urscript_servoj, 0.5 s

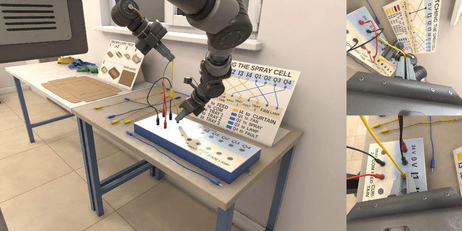R joints 73 5 -128 52 -15 34 59, 572 2 809, -12 62 -77, 98 17 -1, 11. L joints 88 18 -98 121 -63 -48 51, 531 15 1055, 62 -37 -69, 49 -50 71, 2. Torso joints 830. Base. Camera -83 -600 1208, 66 64 -40, 70 -71 1
servoj([1.2689, 0.0884, -2.2423, 0.9062, -0.2611, 0.5852, 1.0239]) # right
rq_move(229) # right
servoj([1.5377, 0.3171, -1.7057, 2.1081, -1.1032, -0.8460, 0.8911]) # left
rq_move(250) # left
set_torso([0.830])
set_base([0.000, 0.000, 0.0000])

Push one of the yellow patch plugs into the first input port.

servoj([1.2685, 0.0834, -2.2468, 0.9035, -0.2692, 0.5807, 1.0258]) # right
rq_move(254) # right
servoj([1.5338, 0.3209, -1.7026, 2.0979, -1.0920, -0.8414, 0.8715]) # left
rq_move(255) # left
set_base([0.000, 0.000, -0.0003])
